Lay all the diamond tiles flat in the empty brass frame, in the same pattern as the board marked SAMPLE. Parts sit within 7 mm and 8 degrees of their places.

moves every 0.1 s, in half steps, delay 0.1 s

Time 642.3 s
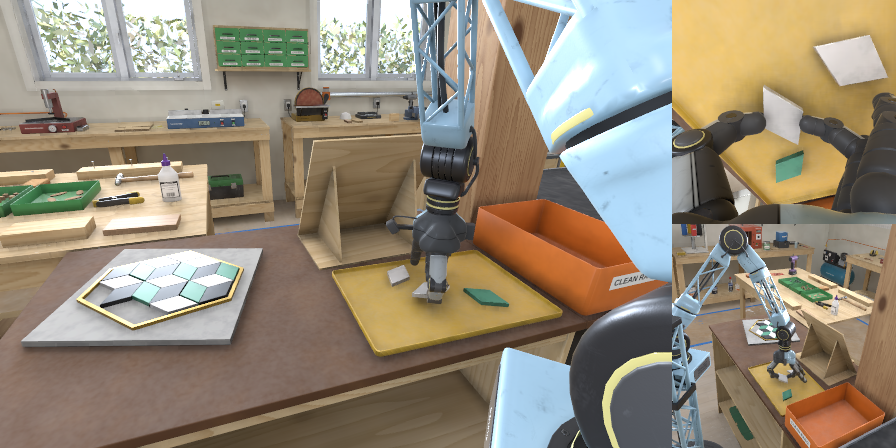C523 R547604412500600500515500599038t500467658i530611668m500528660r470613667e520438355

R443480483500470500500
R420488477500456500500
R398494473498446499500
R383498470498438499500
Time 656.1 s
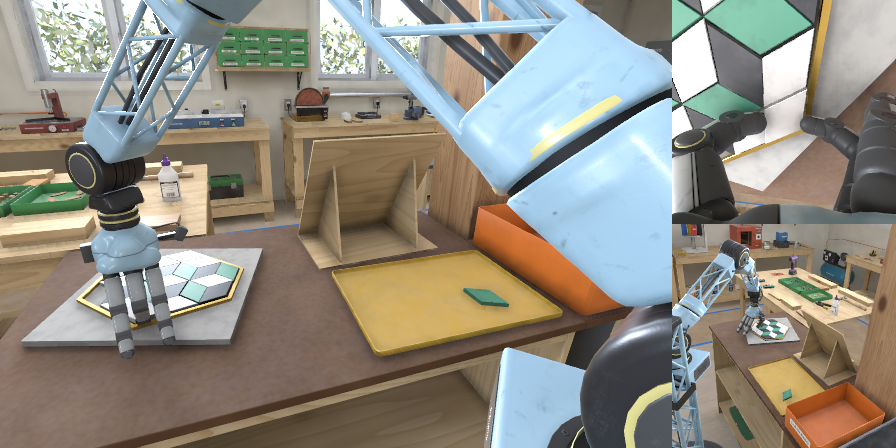C523 R406604392501600499552498415038t500468658i530610669m500529660r470617664e486459358

Rt500499500m500501500
hold
R501494498t500498500i500498501m500502499
R503488500t500497500i500497502m500502500
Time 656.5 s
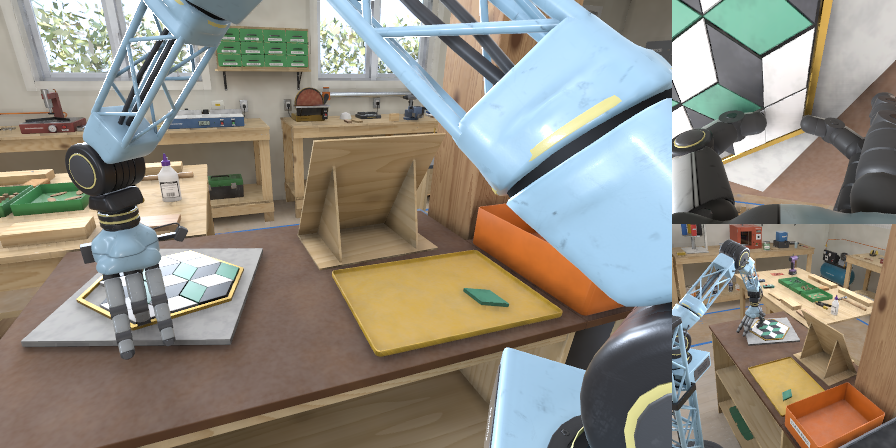C523 R406604392501600499552498415039t500468658i530611668m500530660r470617664e486459358

R516480502500504500500t500497500i500505497m500503500r500503498
R532476503500510500500i500511492r500505496
R554474507500516500500i500512490r500506495
R577478509500522500500i500509493
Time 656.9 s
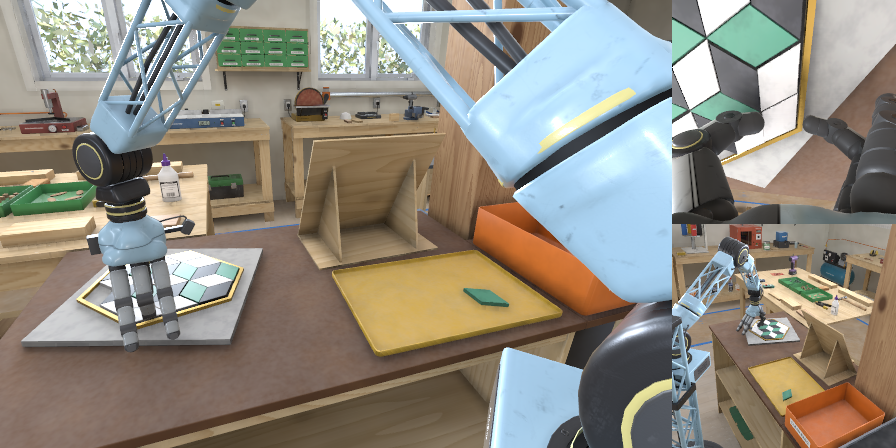C523 R411600393501600499548499412044t500465658i530616664m500533660r470619662e489456357

R598486514500530500500i500506495r500504496
R611494514498534499500i500504496
R617500515498536499500r500503498
R618500514501536498500i500501499r500503497
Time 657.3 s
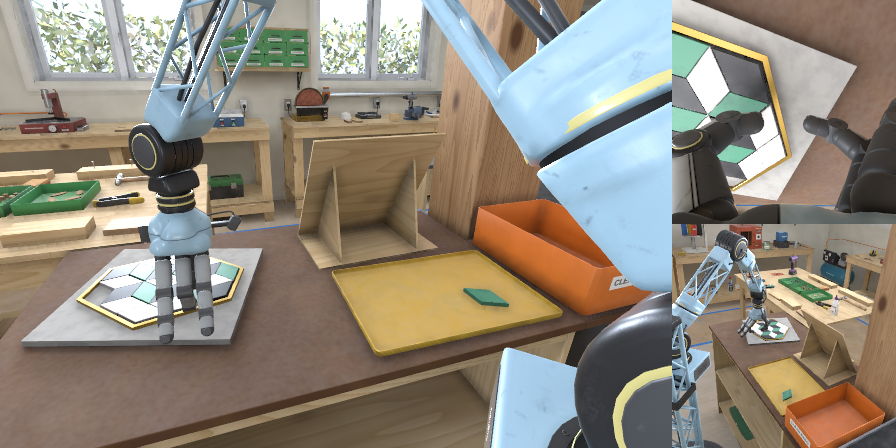C523 R433598395500600499526499403045t500464658i530623659m500533660r470621661e500446355

R618498514501536498500i500505496r500504496
R618498514498536499500i500505496r500502498
R619500517498536499500e545472488
R619502517500534497500
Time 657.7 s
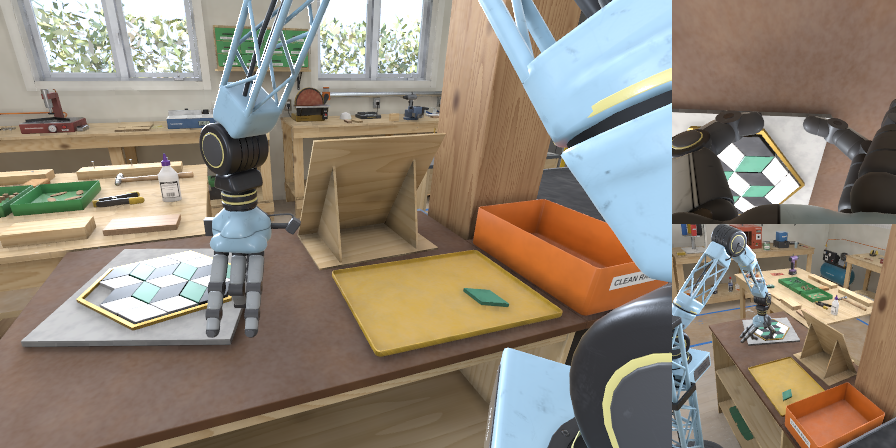C523 R459598398500600499498499400045t500464658i530625657m500533660r470624657e512438352

R617500513501534498500
R618500514501536498500
R620498515498536499500
R617498515498536499500
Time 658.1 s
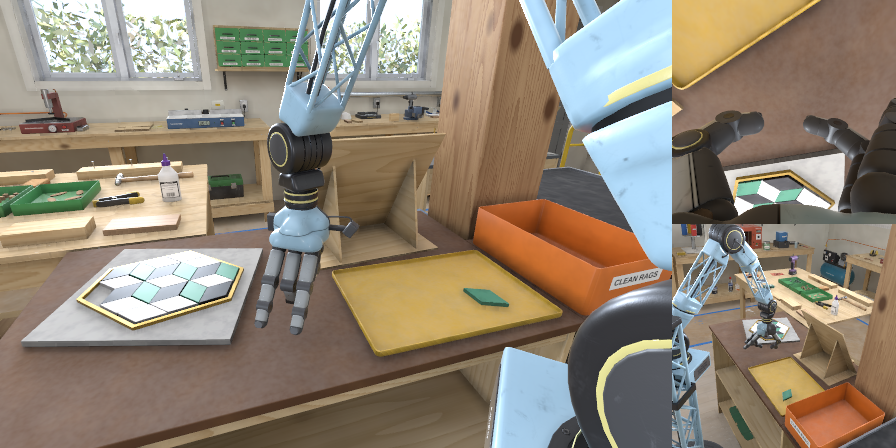C523 R485598401500600499472500404045t500464658i530623658m500533660r470625657e522433349

R619500517501536498500
R618500514501536498500
R618500514500534500500
R618500514500536500500
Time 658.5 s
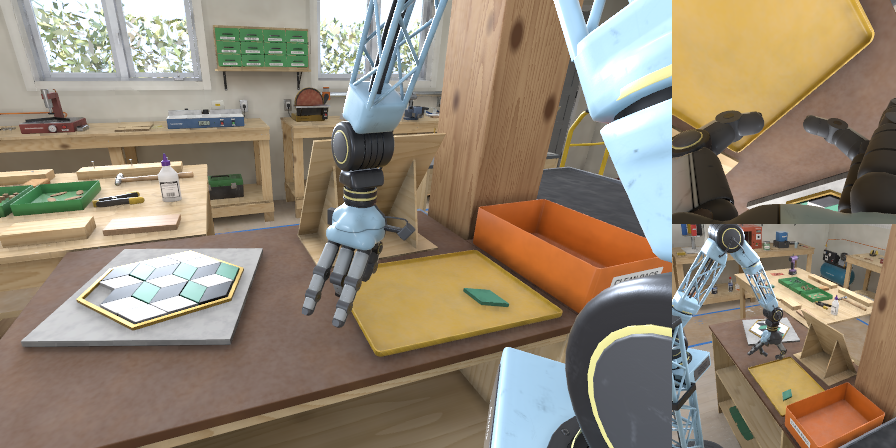C523 R511597404500600500447500415045t500464658i530623658m500533660r470625657e533430348

R620500515500536497500
R617498515500536497500
R617500515501536498500
R618500514501536498500e540502502
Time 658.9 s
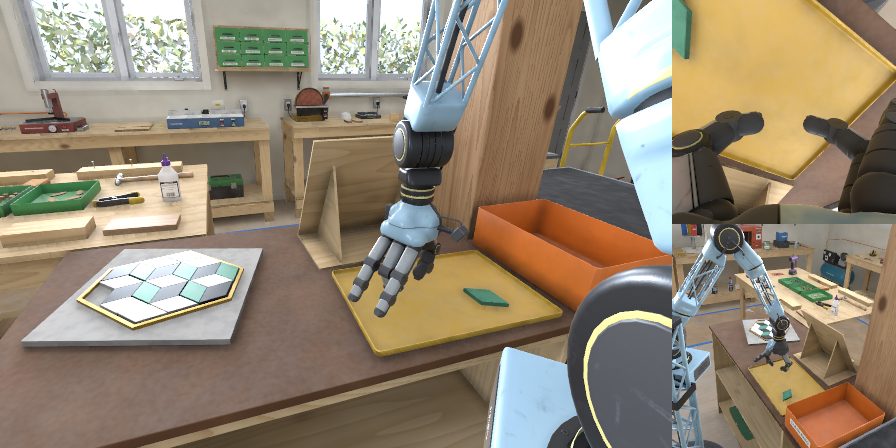C523 R537597407500600499425500433045t500464658i530623658m500533660r470625657e545429349

R618504514500534500500e540506506
R615508514500534500500e542508513
R608512514501532498500
R593514511501528498500
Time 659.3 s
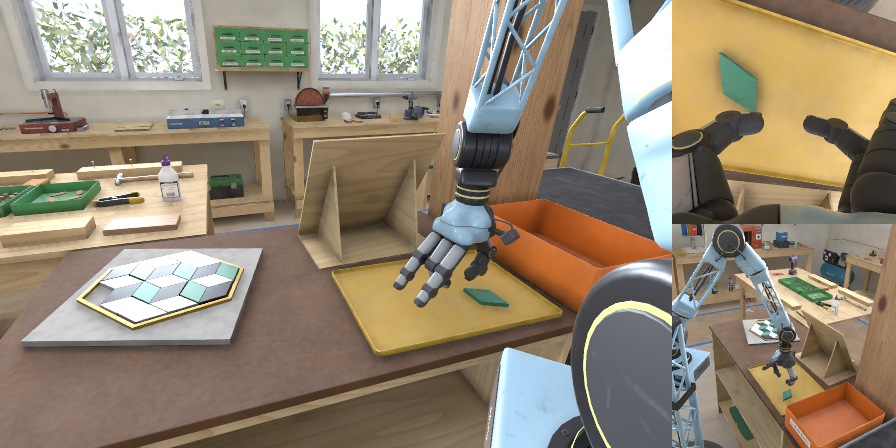C523 R563599409500600500411499455045t500464658i530623658m500533660r470625657e555430350

R567514506501520498500
R547510507501514498500
R523506502
R507502500
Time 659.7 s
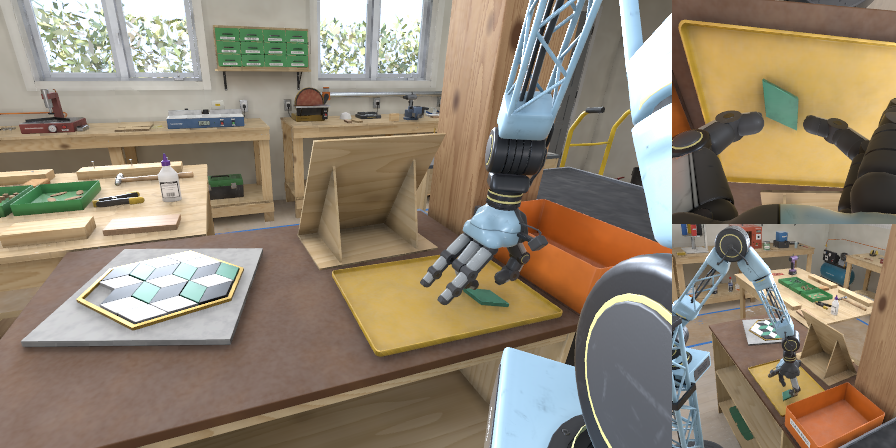C523 R576601411500600500405500468045t500464658i530623658m500533660r470625657e562432353

hold
hold
hold
R498500499500502500500
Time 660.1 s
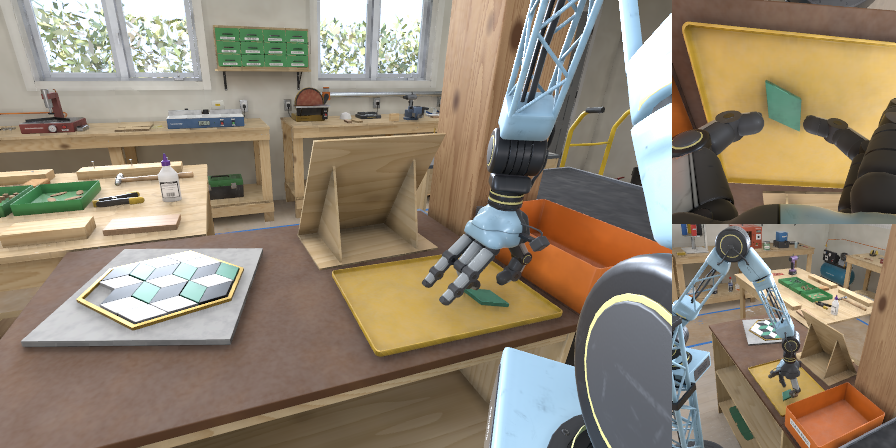C523 R576601411500600500405500468045t500464658i530623658m500533660r470625657e562433354

R498500499500496500500
R500500500500486500500
R500506500500486500500
R500516500500492500500
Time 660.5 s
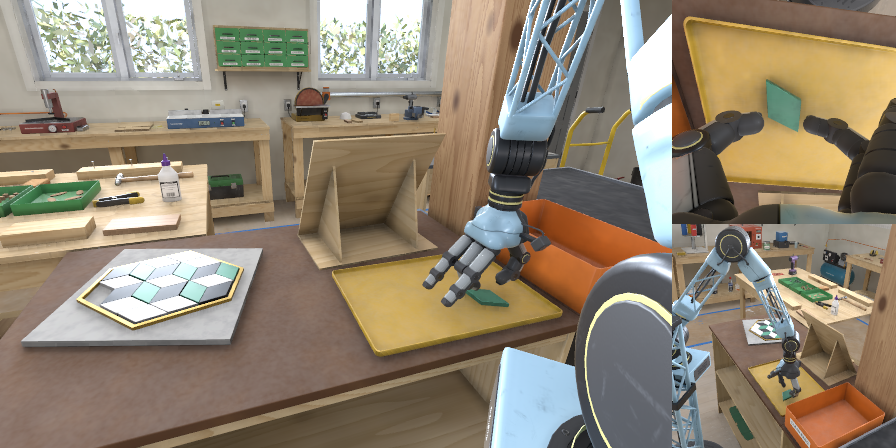C523 R576602411500600500407500463045t500464658i530623658m500533660r470625657e562433353

R500524500
R500524500500498500500
R500520500t500502500m500496500
R500514500t500503500m500495500
